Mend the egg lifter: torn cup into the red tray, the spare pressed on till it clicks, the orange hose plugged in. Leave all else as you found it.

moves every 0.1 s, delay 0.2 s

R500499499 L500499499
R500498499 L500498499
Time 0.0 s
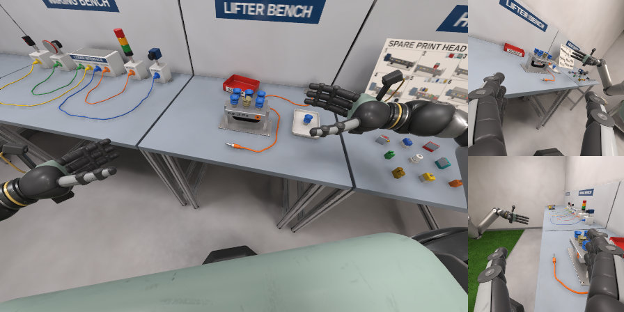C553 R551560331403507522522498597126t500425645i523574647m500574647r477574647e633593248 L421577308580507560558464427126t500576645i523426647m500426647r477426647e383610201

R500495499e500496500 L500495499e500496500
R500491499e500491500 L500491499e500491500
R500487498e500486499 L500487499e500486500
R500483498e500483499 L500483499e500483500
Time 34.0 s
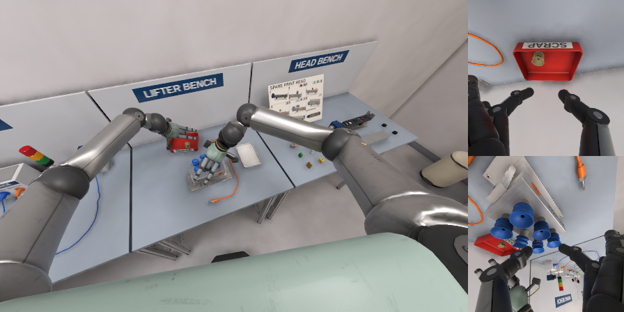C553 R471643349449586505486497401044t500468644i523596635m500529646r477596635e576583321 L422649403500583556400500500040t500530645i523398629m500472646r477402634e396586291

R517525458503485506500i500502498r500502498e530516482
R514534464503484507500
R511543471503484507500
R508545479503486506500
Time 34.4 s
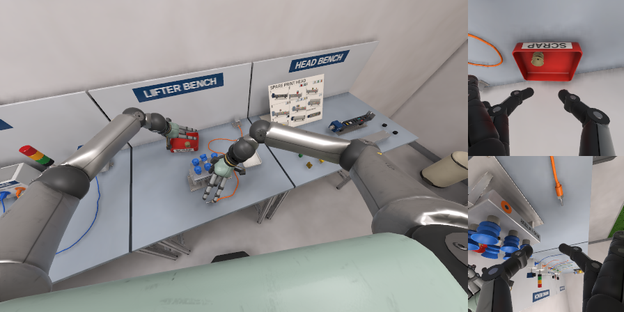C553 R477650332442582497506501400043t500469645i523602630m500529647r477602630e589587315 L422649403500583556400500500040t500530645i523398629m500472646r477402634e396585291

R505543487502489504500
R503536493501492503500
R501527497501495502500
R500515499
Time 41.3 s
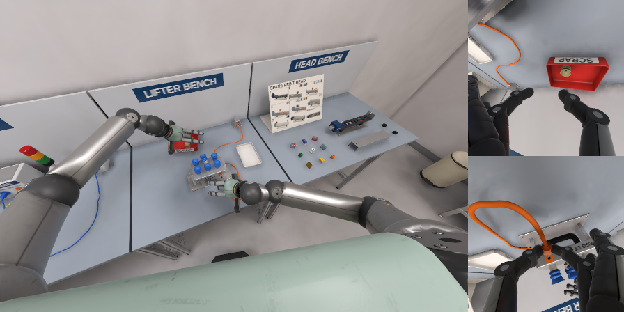C553 R491665333460576551409476465010t500487644i523577645m500515645r477577645e602614283 L438645390528582549404522517040t500530645i523398629m500472646r477402634e390588285

L534505470495513483500
L524512475497509489500
L516512480499505494500
L510509486
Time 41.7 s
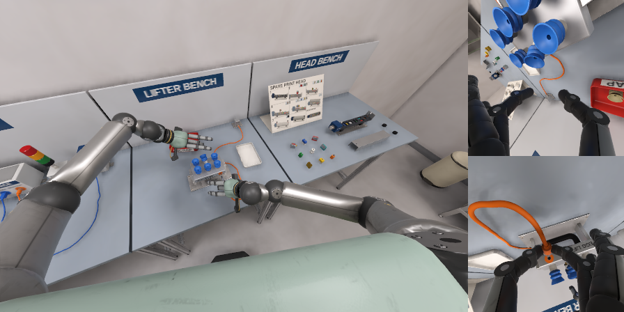C553 R491665333460576551409476466010t500487644i523577645m500515645r477577645e602614283 L456644376562572532422552536040t500530645i523398629m500472646r477402634e390592282

L504504493
hold
hold
L503501496
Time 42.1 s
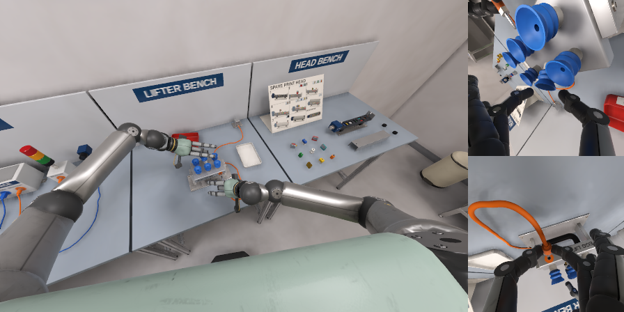C553 R491665333460576551409476466010t500487644i523577645m500515645r477577645e602614283 L461648371567569528427556539040t500530645i523398629m500472646r477402634e391596279

L506501492
L506501490
L505499492
L506498493
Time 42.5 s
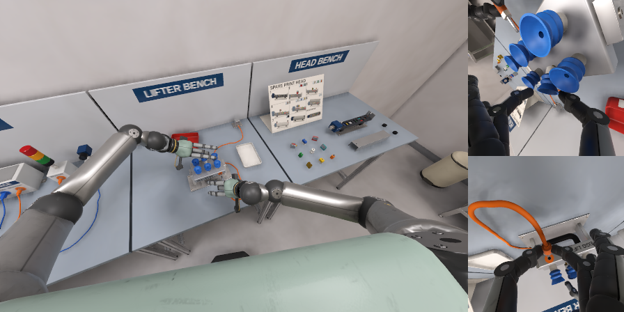C553 R491665333460576551409476466010t500487644i523577645m500515645r477577645e602614283 L462649369567569528426556538040t500530645i523398629m500472646r477402634e390597278

L505497493
L505495493
L504495494
L503497496
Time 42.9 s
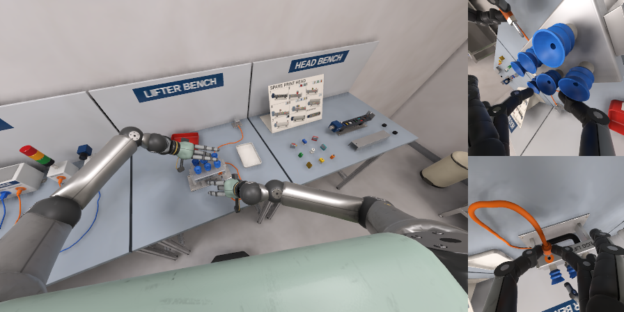C553 R491665333460576551409476466010t500487644i523577645m500515645r477577645e602614283 L464648366567569528426556538040t500530645i523398629m500472646r477402634e389598276

L501498498
hold
hold
L499492500501500501500t500499500m500501500
L498485500502501503500t500495500m500505500
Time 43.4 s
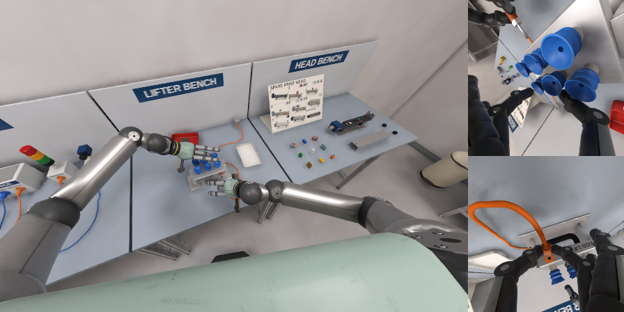C553 R491665333460576551409476466010t500487644i523577645m500515645r477577645e602614283 L465647365567569528426556538040t500530645i523398629m500472646r477402634e389598276

L497486499503502506500
L498493496504503509500t500495500m500504500
L499496495505503510500t500495500m500504500
L500496495506504510500t500495500m500504500
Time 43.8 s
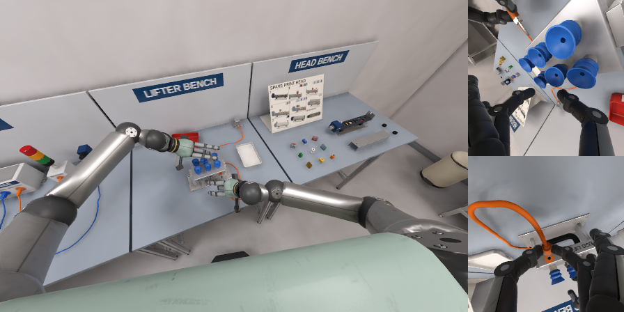C553 R491665333460576551409476466010t500487644i523577645m500515645r477577645e602614283 L464643365564571529425551541034t500527645i523398629m500475646r477402634e388596277

L500498494506504509500t500495500m500504500
L499498493506504510500t500495500m500504500
L499498493506503510500t500496500m500504500
L500498494506503510500t500496500m500504500
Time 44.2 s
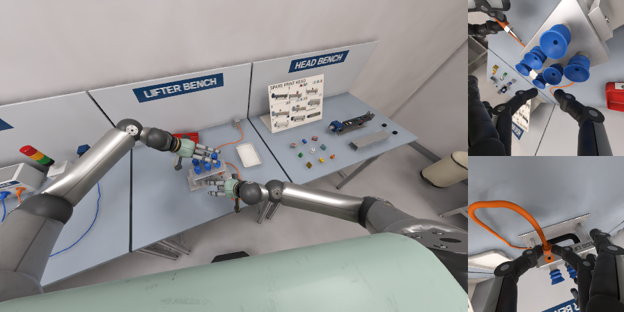C553 R491665333460576551409476466010t500487644i523577645m500515645r477577645e602614283 L463642363555577532421536549024t500522645i523398629m500480646r477402634e386594277

L500499494505504510500t500496500m500504500
L499499494505504510500t500496500m500504500
L500499494506503510500t500496500m500504500
L499499494506503510500t500496500m500504500
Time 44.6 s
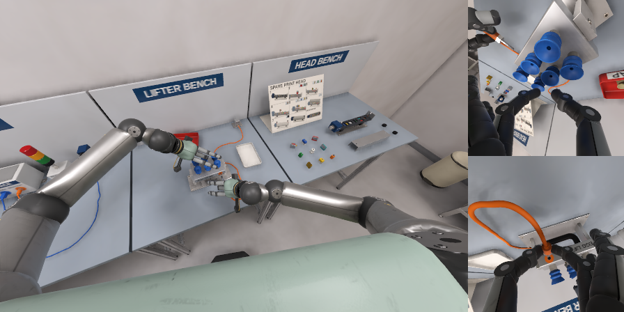C553 R491665333460576551409476466010t500487644i523577645m500515645r477577645e602614283 L463642361544582536419519555015t500517645i523398629m500484646r477402634e386592278

L500501494504503508500t500496500m500504500
L500502495503502506500t500496500m500504500
L500501497502501504500t500496500m500505500
Lt500496500m500505500
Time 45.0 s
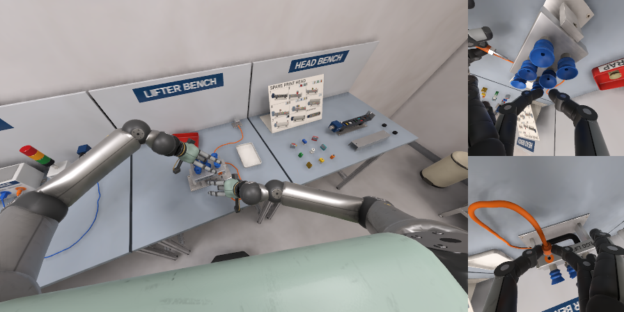C553 R491665333460576551409476466010t500487644i523577645m500515645r477577645e602614283 L462642359535584541420504560006t500513645i523398629m500489646r477402634e385591278

L501499499t500496500m500505500
Lt500497499m500506498
Lt500485492i500503503m500523487r500497498
Lt500480489i500506505m500530481r500502502
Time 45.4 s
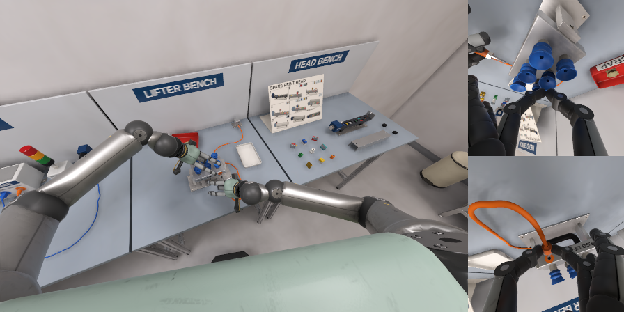C553 R491665333460576551409476466010t500487644i523577645m500515645r477577645e602614283 L462643359532585542420500561000t500509645i523398629m500493647r477402634e386591278

L500501499t500486494i500506505m500520489r500509507
L501505500t500494497i500506505m500510495r500507506
L501507500t500500499i500506505m500502499r500508505
L501507500i500507505r500502501
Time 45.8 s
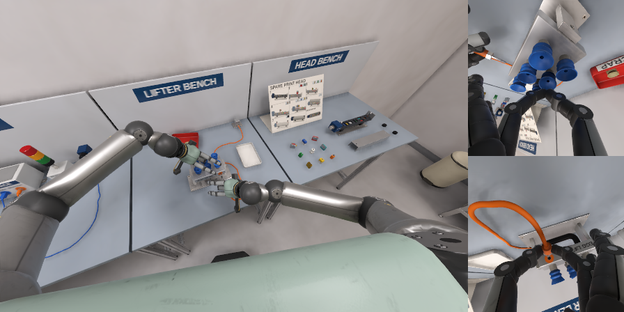C553 R491665333460576551409476466010t500487644i523577645m500515645r477577645e602614283 L462643359532585542420500561000t500507644i523403634m500495646r477406637e386591278

L501505501r500497498
L502502502t500493497i500501501m500512494r500492494
L503501503t500480488i500501500m500530479
L504501504t500470478i500501501m500543461r500496497
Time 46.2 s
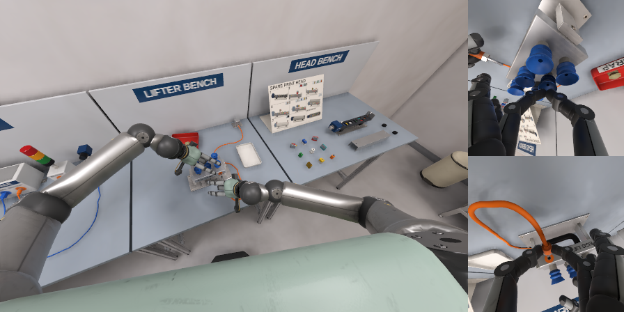C553 R491665333460576551409476466010t500487644i523577645m500515645r477577645e602614283 L462646360532585543420500560000t500508644i523410639m500494646r477412641e386593278

L503500504i500504502m500541462r500501500
L502499503t500478484i500507504m500535471r500504503
L502499502t500475482m500539466r500503502
Lt500473480i500506503m500542462r500499499
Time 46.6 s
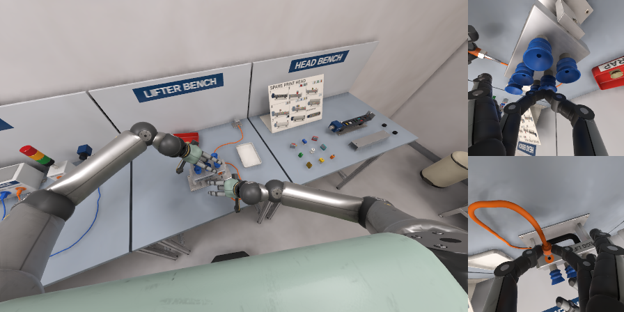C553 R491665333460576551409476466010t500487644i523577645m500515645r477577645e602614283 L463646362532585542420500561000t500505641i523412640m500495645r477412641e388593280

Lt500506503i500482487m500498502r500483487
Lt500505503m500499502
Lt500504503
L500502499t500500502m500501501
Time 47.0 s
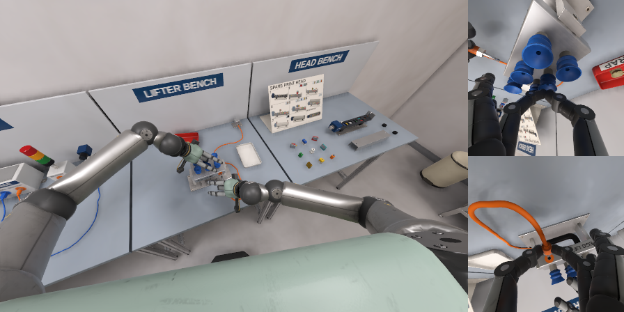C553 R491665333460576551409476466010t500487644i523577645m500515645r477577645e602614283 L464646362532585542420500561000t500508642i523408638m500495645r477406636e388593280

L499505500t500499501
L499508501t500498501
L500512501t500499500m500505498
L501515500t500484492i500503503m500527485r500502502
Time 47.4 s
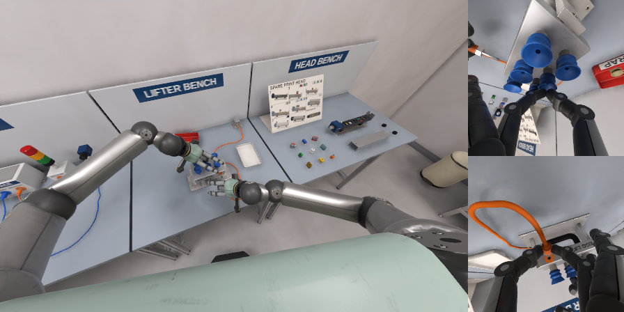C553 R491665333460576551409476466010t500487644i523577645m500515645r477577645e602614284 L464646363532584543420500561000t500509644i523398630m500494647r477397629e388593281

L501519501t500473483i500506505m500542467r500505504
L502520501t500468477m500548456r500508506
Li500506505r500507505
Lt500470479i500506505m500547458r500506505
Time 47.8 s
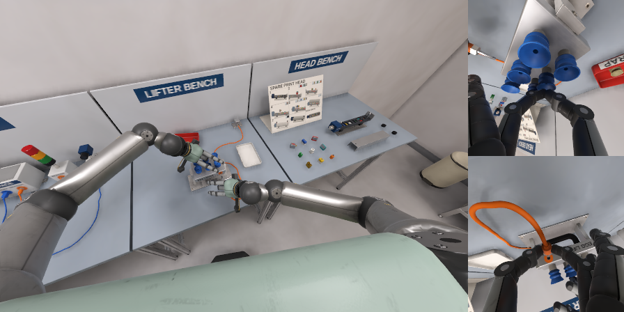C553 R491665334460576552409476465010t500487644i523577645m500515645r477577645e602614285 L464647365532584544420499560000t500506642i523401633m500496645r477401632e389593282

Li500507505r500507504
Lr500507504
L501514498t500475483i500502501m500542465r500503502
L500506497t500493495i500495496m500520487r500494496
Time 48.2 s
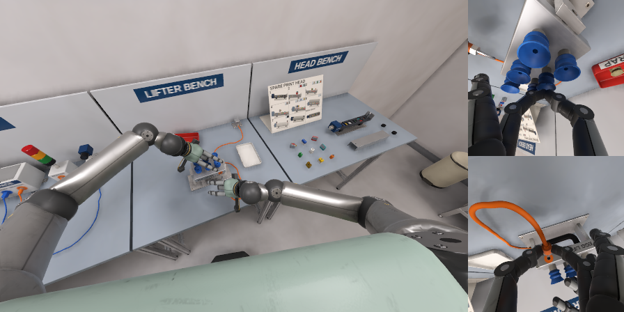C553 R491665334460576551409476465010t500487644i523577645m500515645r477577645e601614285 L464647366532584544420499560000t500505642i523409639m500496645r477410639e389593282

L499493497t500516502i500490492m500488500r500488491
L498478497t500524503i500489491m500475502r500488490
L487470500501498499500t500522503i500491493r500491493
L467476503503495499500i500495496r500496497
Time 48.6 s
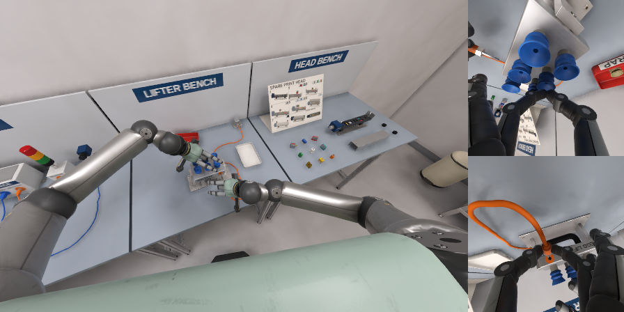C553 R491665333460576551409476466010t500487644i523577645m500515645r477577645e601614283 L463644363532585542420500561001t500511642i523404634m500493644r477404634e389592280

L452487506503493498500r500498499
L445493509503491498500
L446497511503491498500
L447498511504491498500
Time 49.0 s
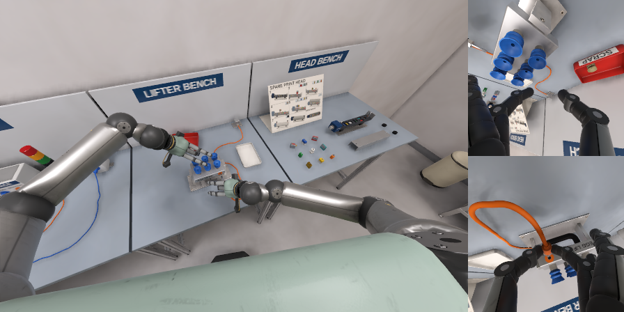C553 R491665333460576551409476465010t500487644i523577645m500515645r477577645e602614284 L448636366530583548416500554040t500529645i523397629m500472647r477397629e381588277

L456499508503492498500
L468498505503494499500
L482499502
L493499500501499500500
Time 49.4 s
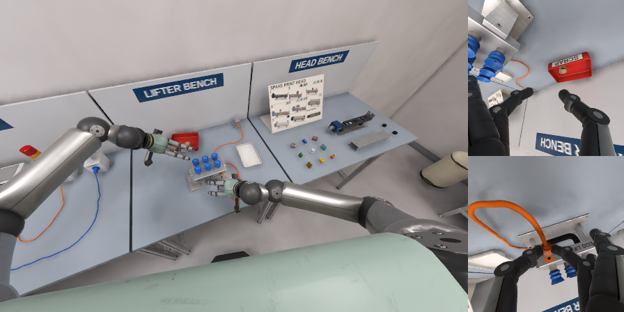C553 R491665333460576551409476466010t500487644i523577645m500515645r477577645e602614283 L427635370526580555410500543041t500530645i523397629m500471647r477397629e373585266

L500499500
hold
hold
hold
